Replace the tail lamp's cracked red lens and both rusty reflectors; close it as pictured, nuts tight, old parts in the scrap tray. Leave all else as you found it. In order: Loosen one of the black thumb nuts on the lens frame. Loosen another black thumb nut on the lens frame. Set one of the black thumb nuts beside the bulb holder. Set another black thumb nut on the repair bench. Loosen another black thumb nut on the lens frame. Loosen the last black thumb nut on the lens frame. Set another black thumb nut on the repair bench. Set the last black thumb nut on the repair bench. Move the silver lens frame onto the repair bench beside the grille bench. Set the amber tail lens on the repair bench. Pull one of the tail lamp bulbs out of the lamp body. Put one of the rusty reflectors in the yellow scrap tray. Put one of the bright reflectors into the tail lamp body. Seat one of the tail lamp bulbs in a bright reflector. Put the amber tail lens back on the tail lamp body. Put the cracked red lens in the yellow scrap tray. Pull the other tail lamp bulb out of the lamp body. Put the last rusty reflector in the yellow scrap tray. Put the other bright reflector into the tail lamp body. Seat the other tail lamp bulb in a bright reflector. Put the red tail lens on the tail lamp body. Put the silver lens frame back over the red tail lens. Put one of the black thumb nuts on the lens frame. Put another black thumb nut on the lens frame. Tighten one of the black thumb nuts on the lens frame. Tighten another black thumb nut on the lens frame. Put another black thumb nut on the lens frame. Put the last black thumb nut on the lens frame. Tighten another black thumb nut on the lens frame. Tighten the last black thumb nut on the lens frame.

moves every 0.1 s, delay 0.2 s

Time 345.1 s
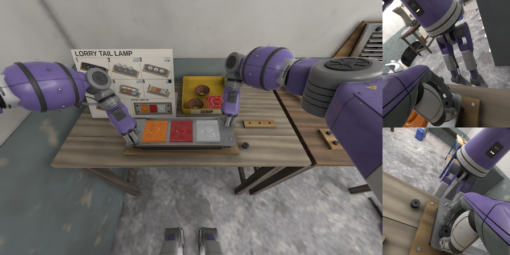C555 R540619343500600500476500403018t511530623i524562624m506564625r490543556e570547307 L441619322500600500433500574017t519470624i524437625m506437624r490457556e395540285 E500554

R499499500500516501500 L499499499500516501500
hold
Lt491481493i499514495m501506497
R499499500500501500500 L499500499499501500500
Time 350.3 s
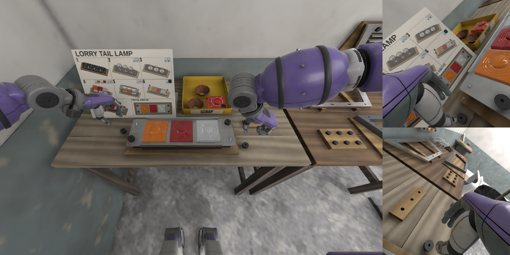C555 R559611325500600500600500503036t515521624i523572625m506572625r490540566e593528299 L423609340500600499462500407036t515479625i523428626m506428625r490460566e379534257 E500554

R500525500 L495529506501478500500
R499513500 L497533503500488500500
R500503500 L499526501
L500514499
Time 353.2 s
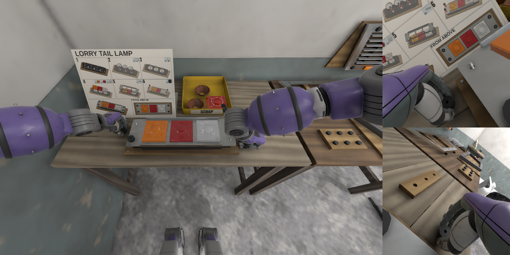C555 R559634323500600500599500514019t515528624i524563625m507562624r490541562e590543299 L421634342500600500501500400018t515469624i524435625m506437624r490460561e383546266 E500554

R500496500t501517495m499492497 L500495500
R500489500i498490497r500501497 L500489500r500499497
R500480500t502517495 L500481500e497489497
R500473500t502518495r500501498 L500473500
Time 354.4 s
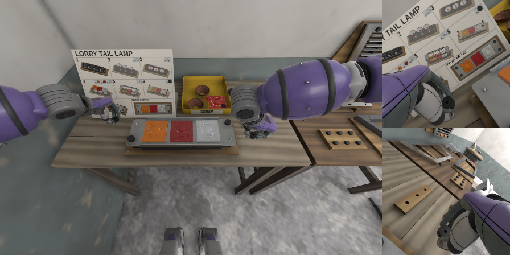C555 R559614323500600500599500514018t515529624i524562626m506562625r490543556e595531297 L421614342500600500501500400018t514470624i524435625m506437625r490457556e380538260 E500554

R496500500500488500500e500494500 L504500501500488500500
R492500500500475500500 L508500501500474500500
R489499500500464500500 L512500500500464501500t503484495i498510497m500507497r500499500e513504529
R488500500500458500500e514497489 L514500500499458501500t503482494i498512497m500508497
R486500500500454501500e520501483 L515500501500453500500t503479493i498513496m500509496
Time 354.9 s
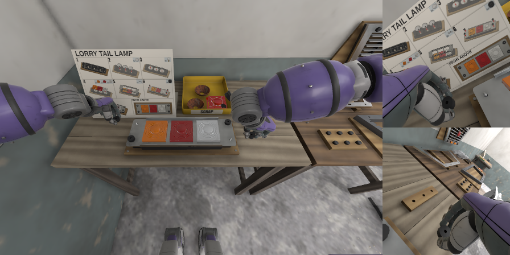C555 R558614323500600500595500532018t515529624i524562626m506562625r490543556e595530297 L423614342501600500520500402018t514470624i524435625m506437625r490457556e381539263 E500554

R486500500500454501500e525506477 L515500501500453500500t503478492
R486501499500453500500e530513471 L516502500499453501500
R486500500501455501500e531515467 L516500501499454501500
R486500500501453501500e529514464 L516500501499453501500
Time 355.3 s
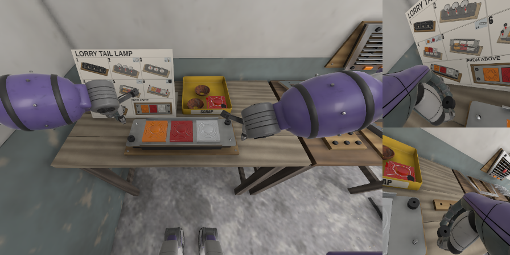C555 R552614323500600499555501584018t515529624i524562626m506562625r490543556e603530290 L428614342501600500576499435017t515469624i524435626m506438625r490457556e391541280 E500554

R487500500500453501500e524510466 L515500500499452501500
R487499500500454501500e517505473 L515500500499454500500e535505524
R487501500500454501500e511501482 L515502500499455500500t502479493i497514496e534495523
R488500501500461501500 L513501501500461501500e527495517
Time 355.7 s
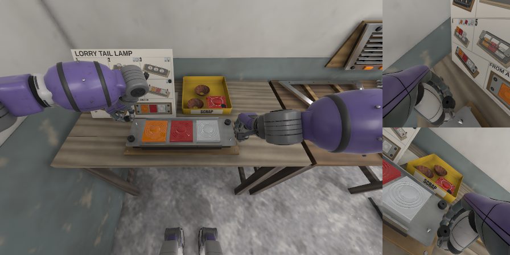C555 R545614323501600500489501599018t515529624i524562625m506562625r490543556e614535277 L435613342500600501600500499017t515469624i524435626m506438625r490457556e406547294 E500554

R491500501500468501500 L510501501500468501500e520505510
R494501501500481501500 L505502500499482500500e510509504
R498500501
Lt502482494i498513496m500506498
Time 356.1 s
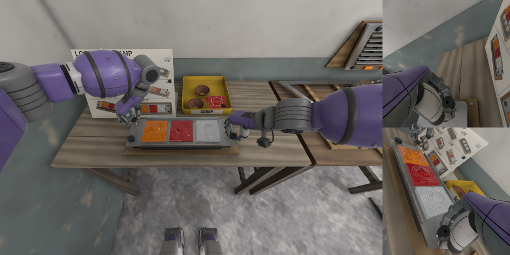C555 R540614323501600500434501575018t515529624i524562626m506562625r490543556e616532274 L440614342499600500583500556017t515469624i524435626m506438625r490457556e418547301 E500554

Lt502486495i498511496m501505498
R500501500 L500501500500500500500
R501505501 L501505499
R501508501 L501508498t501484495i499510497m500504498e501511497
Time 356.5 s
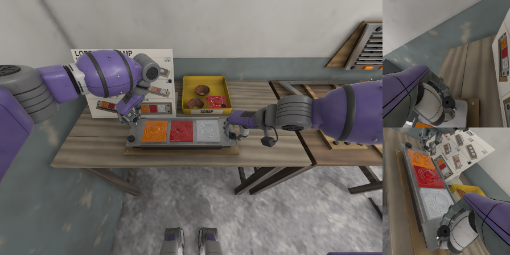C555 R540614323500600500431500572018t515529624i524562626m506562625r490543556e616532274 L441614342500600500580500559018t515470624i523435626m506437625r490457556e419547302 E500554

R501509501 L501509499
R500508501 L501508500
hold
R500502500 L500501500501500500500
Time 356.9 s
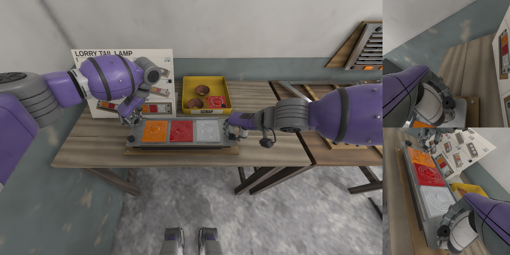C555 R540617324500600500431500572018t515529624i524562625m506562625r490543556e616533275 L441617342500600500580500560018t515470624i524436625m507437624r490457556e419551301 E500554

Lt502484496m500506499
Lt502485496m500505499
R501501499500503500500 L501500500500503500500
R501501499499519500500 L500500500500520500500e493488500
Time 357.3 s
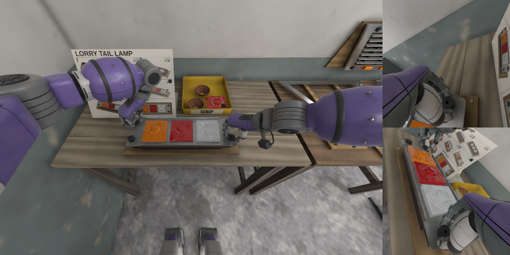C555 R540618324500600500431500572018t515529624i524562625m506562625r490543556e615534276 L441618342500600500580500560018t515470624i524435625m507437625r490457556e419551301 E500554

R501501499500537500500 L500500499500539500500t502483495i498511497m499506498
R501501499500549500500 L499500499500550500500t502481494i498512496m499507497e478484492
R500501500500554500500i497487495 L498501499500555499500t503479493i498513496m500508497
R500501500500557500500e470522534 L498501499500558499500t502478493i498514496e468483482
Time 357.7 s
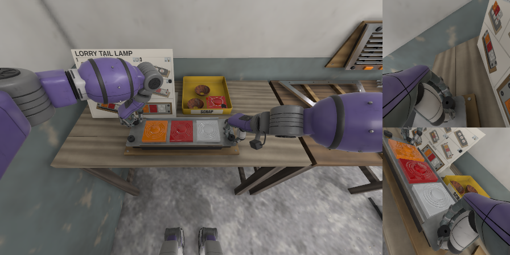C555 R540618323500600499453501588018t515529624i524563625m506562625r490543556e615539275 L441618342500600500594500533018t515470624i524435625m507437625r490457556e416548300 E500554

R500500500501557500500 L498500499500558500500
R500501500500558499500e458520536 L498500500500559500500
R500501499499558499500e453505538 L498500500500559500500
R499501499499556499500e454486537 L497501500500557499500
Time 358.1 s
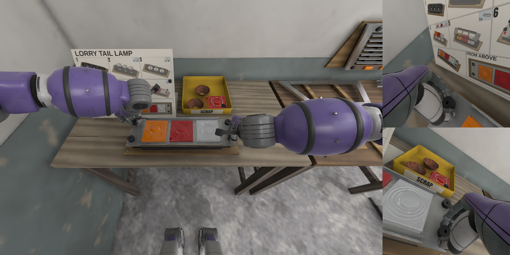C555 R540618323499600499522501598018t515529624i523563625m506562625r490543556e604548287 L441618341500600500592500461018t516470624i524435625m507438625r490457556e404541293 E500554

R500501499500556499500e456476533 L497501501500558499500
R500500499500553499500e461473526 L498500501500555499500t501480493m499507497
R500500500499548499500e468474518 L498501501500548499500
R500500500499541499500e477481511 L499501500500541499500t501482494m500506497
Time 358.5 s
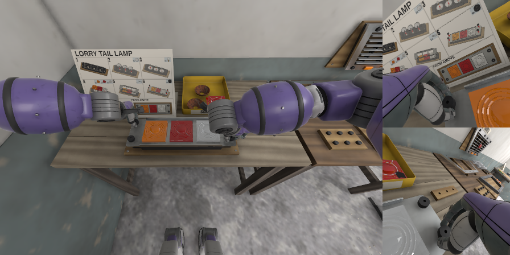C555 R540618323499600500592501539018t515529624i523562625m506561625r490543556e586545301 L440618342500600500518500402017t516469624i524435626m507438625r490457556e389536278 E500554

R500500500500532500500 L499501500500533499500
R500500500500522500500 L499501501500523499500t501481494i497515495m500508497e505485507
R500500500500517500500 L498500501499517500500t502480493e507487509
R500500500500516500500 L498500501499516500500e506491508
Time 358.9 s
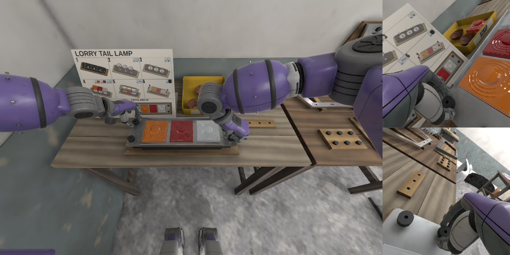C555 R540618323500600500597500477018t515529624i523562625m506562625r490543556e576538307 L440618342500600500454500411018t515469624i524434626m506437625r490457556e387529274 E500554

R500500500500516500500 L498501501500516501500
R500500500500517500500 L498501501500517501500
R500500500500517500500 L499500501499518500500e495525494
R500500500500524500500 L499500502499525500500e497533495
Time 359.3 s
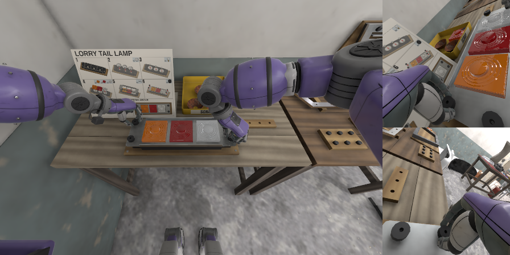C555 R540618323500600500590500456018t515528624i523562625m506561625r490543556e576540307 L440618342500600500435500424017t516469624i523434626m506437625r490457556e388526276 E500554

R500500500500532500500 L498500502499533500500
R500500501500537501500 L499500502500538499500
R500500501500544501500e513504494 L500501502500546499500
R500500500500552500500 L500501502500555500500t499480493i498516494
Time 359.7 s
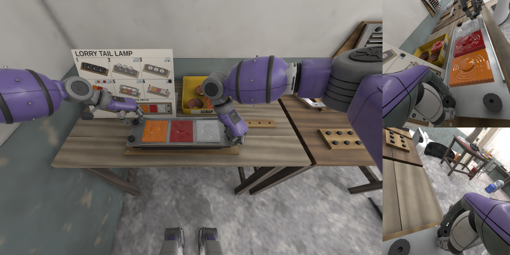C555 R540618323500600500565500424018t515528624i523562625m506561625r490543556e577542306 L440618343499600500410499456017t517468624i523433626m506438625r490457556e388538276 E500554

R500501501500556500500 L501500502499558500500
R500501501500557501500 L501501501499559500500
R500500501500555501500 L501501501500558501500e549505537
R501500501500556500500 L502501500500559501500
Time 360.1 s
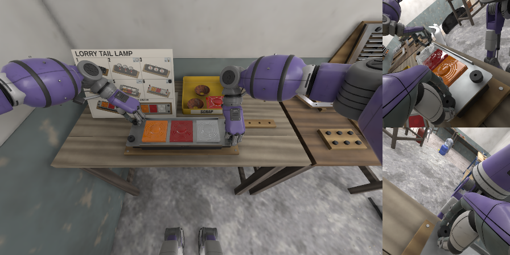C555 R540618323500600500496500400018t514529624i523562625m506562625r490543556e585545302 L440618343500600501405500531017t516468624i523433625m506437625r490457556e400545289 E500554

R501501501500556500500 L502500500500559501500e544496525
R501501501501556500500 L502500500500559501500
R501500501501556501500 L501500499500559502500e525491512
R501501500501555501500 L501500499500555502500
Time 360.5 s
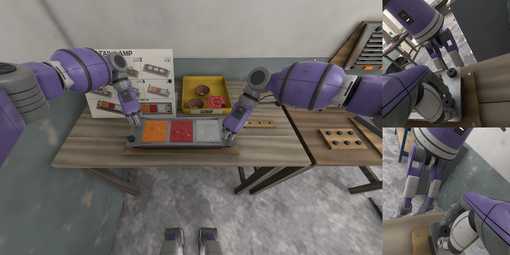C555 R540618323501600499430500428018t514529624i523562625m506562625r490543556e601545291 L441618343501600501454500589017t515468624i523434625m506437625r490457556e419545302 E500554

R501500500501549500500 L501500499500537501500
R502500500501540500500 L501500500500514501500
R501501500501534500500 Lt500483494i499514496m500506497
R501500500501525501500 Lt499487496i499512497m500504498
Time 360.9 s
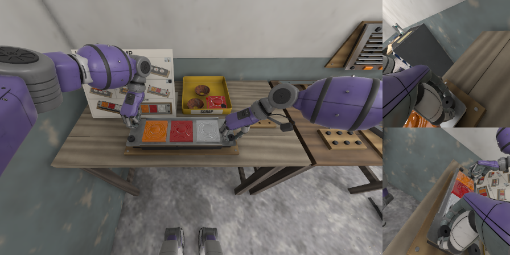C554 R540618324501600499401501511018t515529624i523563625m506562625r490543556e613542278 L441618343500600500537499593017t515469624i523434625m506438625r490457556e425542305 E500554

R501500500501511501500 L500500501500500500500
hold
hold
Rt503520494i499488496m500491496 Lt501486496m500506499
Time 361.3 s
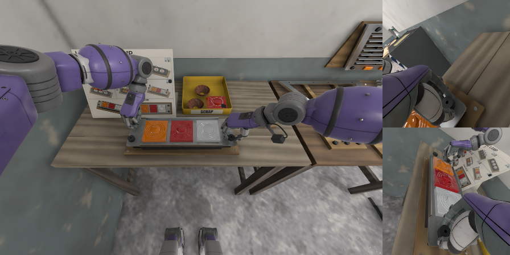C555 R540618324500600500411500546018t515529624i523563625m506562625r490543556e616541273 L441618343500600500539500592018t514469624i523434625m506437625r490457556e425542305 E500554

Rt501510497i499494498m500496498 L499500500500499500500t501493498i499505498m500503499
R500500499500497500500t500499500i499500500m499500500 L497500499500498500500t500501500i500499500m500500499
R500499499500494500500i499501500m500501500 L497500499500496500500m500499500
R500499500501492499500t500498500i500501500m500501500 L498500500500493500500t500501500i500498500m500498500
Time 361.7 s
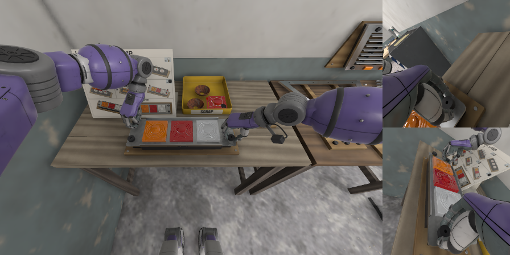C555 R540618324500600500411500546019t515529624i524563625m506562625r490543556e616541273 L441618343500600500538500592018t513469624i523435625m506437625r490457556e425542305 E500554

R500500500501488499500t500498500i500501500m501502500 L498500500500487500500t501501500i500497500m500497500
R500500499500481500500t500497500i500502500m500503500 L499500500499481500500t501502500i500496500m500496500e499502500
R500501500499470500500t500496500i500505500m500507500r500498504e492513510 L499500500499471500500t502505500m500495500r500502504
R500501500500460500500m500507499r500499505 L500500500500462500500t502505500r500501505
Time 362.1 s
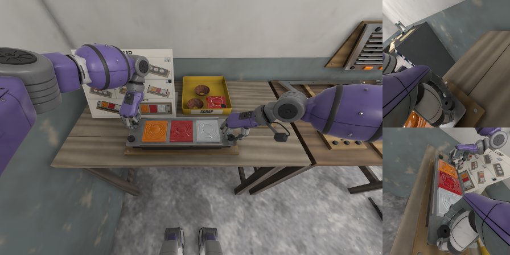C555 R540618324500600500406500535024t515527624i523566626m506564625r490543556e616541274 L441618343500600501527499596023t512472624i523432625m506434625r490457556e424543305 E500554

R499500500500452500500i501503500m500504500r500499505 L499499500500454500500t501503500r500501505
R499500500500447500500m500501500r500499506 L499501499500449500500r500501505e472503486
R499500500500442500500r500499505 L499500500500445500500r500501505
R499500500500442499500m500499500r500499504 L500500500500445499500r500501504
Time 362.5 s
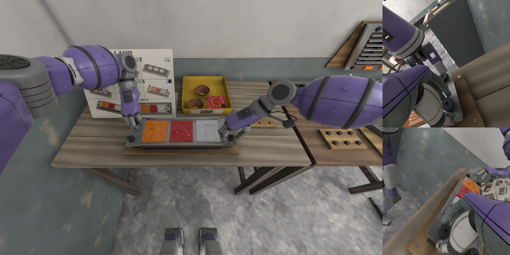C555 R540618323500600500402500480033t515523624i523571626m506572625r490541560e610546281 L440618342500600500474500597032t515477624i523429625m506430625r490458560e420545303 E500554

R500500501501442499500 L500500499500445499500r500501502e455495469
R500500501501440499500e460495531 L500499500500443499500
R500500500501442498500 L500499500500444499500
R501500501501442498500 L500499499501444500500
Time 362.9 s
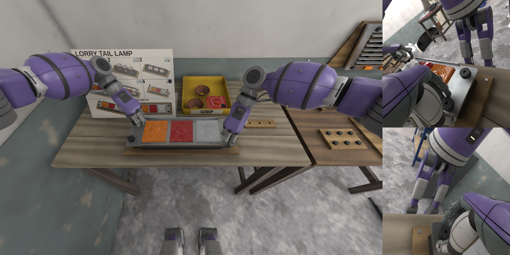C555 R540618323499600500452499412033t515523624i524571626m506571625r490540566e595548295 L440618342499600500411499545032t515477624i523429625m506430625r490459566e403544292 E500554

R501500501500447498500 L500499499501449500500e474485468
R501500501501459498500 L501499499501461499500
R501500501501469499500e488489507 L501499500501471499500
R501501501500473499500 L501501499500474500500
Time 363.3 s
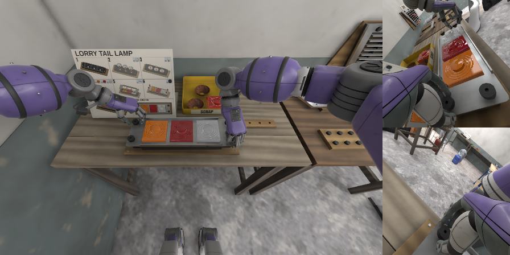C555 R540618323499600499534500406033t515523624i524571626m506571625r490540566e581545304 L440618343499600499406498465032t515477624i523429625m506430625r490460566e389539277 E500554

R500499501501474499500e491486506 L501500499500475500500
R500500500501475500500e491483505 L501499499500476499500
R500500500500475500500 L501499499500477499500e497500495
R500500500500476500500 L501500500500476500500
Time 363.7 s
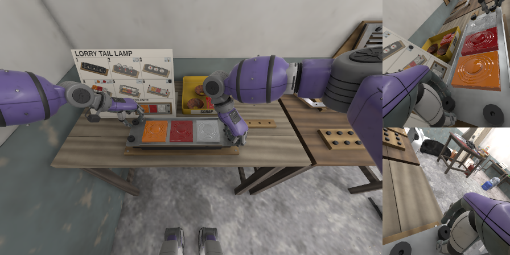C555 R540618323500600499567500426033t515523624i524571626m506571625r490540566e577541306 L440618342499600499425499434032t515477624i523429625m506430625r490460566e386533274 E500554

R500500500500477500500 L499501500500476501500
R500499500500474500500 L500499501501475500500
R500500500500465500500 L499500500500466500500
R500500500500456500500 L499500501500457500500
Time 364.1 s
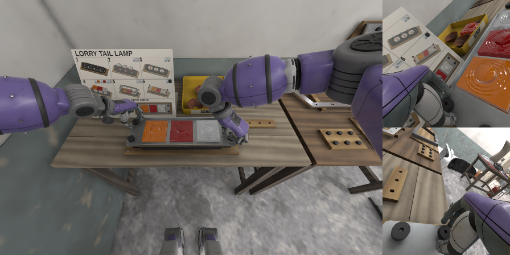C555 R540618323500600500591500459033t515523624i524571626m506571625r490540566e575537307 L441618342500600499456499410032t515477624i523429625m506430625r490460566e385535272 E500554

R501500500500450500500 L501500501501451500500e515512521
R501500500501446500500 L501500501500446501500
R500500500501442500500e523488490 L501500501500443501500
R500500500500442500500e537498482 L501501500499443501500
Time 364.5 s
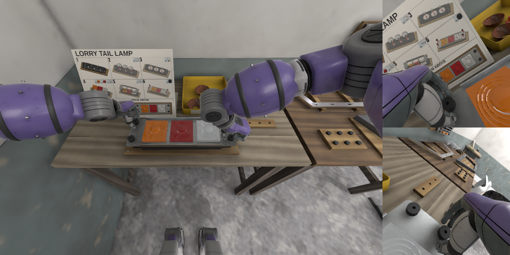C555 R540618323500600499598500521033t515523624i524571626m506571625r490540566e577532307 L440618342501600500515499401032t515477624i523429625m506430625r490460566e388541275 E500554

R500500500500442500500e551508471 L500500499499443501500
R500500500500441501500e560515457 L501499499499442501500
R500501499500442501500e560520447 L501501499499444501500
R501500500500443501500e549511448 L501501500499444501500
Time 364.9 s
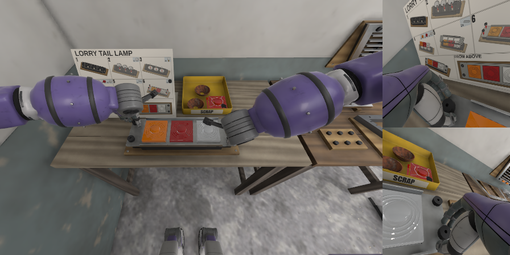C555 R540618323500600499546500589033t515523624i524571626m506571625r490540566e592530299 L440618342501600501584499446032t515477624i523429625m506430625r490460566e401547289 E500554

R502500501501442501500 L501502499498443500500e532502520
R501500501500442501500 L501501499498444500500e528486520
R501500502500460501500 L500499500499462501500e518485514
R501497504501483502500 L500498501500483500500
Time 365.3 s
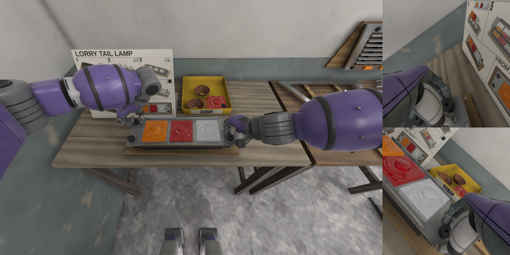C554 R540618323501600499460501592033t515523624i524571626m506571625r490540566e612533280 L440618342501600500596499529032t515477624i523429625m506430625r490460566e415551299 E500554

L500500500
L500500500500500500500
hold
hold
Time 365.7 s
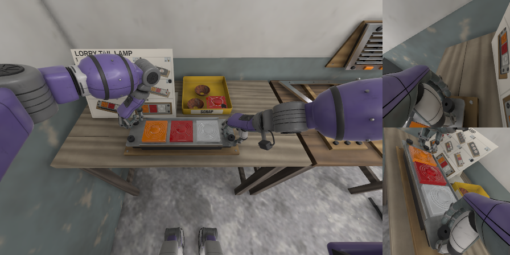C555 R540618323500600500430500572033t515523624i524571626m506571625r490540566e612527279 L440618342500600500580500560032t515477624i523429625m506430625r490460566e419547302 E500554

hold
R500500500500501500500t500503500i500495500m500497500 L500500500500501500500t500496500i501503500m500503500
R500500500500502500500t500508500i500494500m500496500 L500500500500502500500t500495500i501504500m500504500e500494501
R500500500500504500500t500504500i500494500m500495500e504509496 L500500500500504500500t500495500i500505500m500504500e500491501
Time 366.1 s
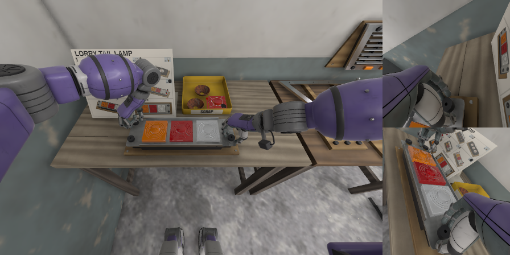C555 R540618323500600500431500572033t515523624i524571626m506571625r490540566e612527279 L440618342500600500580500560032t515477624i523429625m506430625r490460566e420547302 E500554

R500500500500507500500t500503500i500495500m500495500e505513493 L500499500500507500500t500495500i500505500m501504500e499492500
R500500500500512500500t500498500m500495500e506519492 L500499500500512500500t500501500i500505500m501504500
R500500500500520500500t500503499i499497499m500500499e505525492 L499500500500519500500t500499500i500501500m500502500
R500501499500533500500t501509498i499496499m500498499r500501498 L499501500500533500500t501490498i499503499m500502499r500500499
